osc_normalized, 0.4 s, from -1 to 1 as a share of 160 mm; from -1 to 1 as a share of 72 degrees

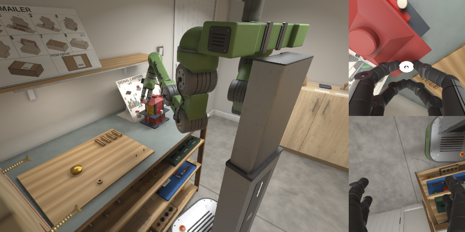R 164 -463 90, 0 0 -100, 0 100 0, 126, tips 18 -74 147, 18 74 147, -18 74 147, -18 -74 147. L 565 112 186, 15 24 -96, -84 54 0, 18, tips 20 16 146, 18 -18 146, -18 -5 145, -18 5 146. Base. Camera -325 650 635, 66 -58 -48, -65 -76 3

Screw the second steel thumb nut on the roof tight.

[0.000, 0.000, 0.000, 0.000, 0.000, 0.000, -1.00, 0.000, 0.000, 0.000, 0.000, 0.000, 0.000, 0.000, 0.000, 0.000, 0.000, 0.000, 0.000, 0.009, -0.001, -0.001, 0.001, -0.005, -0.063, 0.95, 0.000, 0.000, 0.000, 0.006, 0.004, -0.005, 0.000, 0.000, 0.000, 0.000, 0.000, 0.000, 0.000, 0.000, 0.000]
